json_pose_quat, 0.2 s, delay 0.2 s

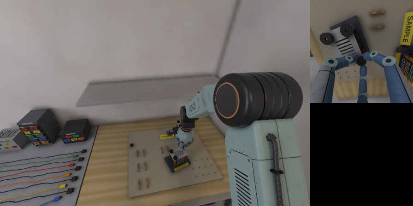R 473 -40 117, 1 0 -100, 80 -60 1, 23, tips 0 -19 146, 19 3 145, -15 15 146. Base. Camera 56 195 734, 81 -14 -56, -17 -99 0
{"arm": {"position": [0.473, -0.040, 0.117], "rotation": [0.001, 0.894, 0.449, 0.003], "gripper": 0.023, "thumb": [0.000, -0.019, 0.146], "index": [0.019, 0.003, 0.145], "middle": [-0.015, 0.015, 0.146]}, "base": [0.000, 0.000, 0.000]}

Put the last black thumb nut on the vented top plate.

{"arm": {"position": [0.481, -0.021, 0.143], "rotation": [0.001, 0.861, 0.509, 0.003], "gripper": 0.035, "thumb": [0.000, -0.024, 0.147], "index": [0.023, 0.012, 0.146], "middle": [-0.022, 0.014, 0.147]}}
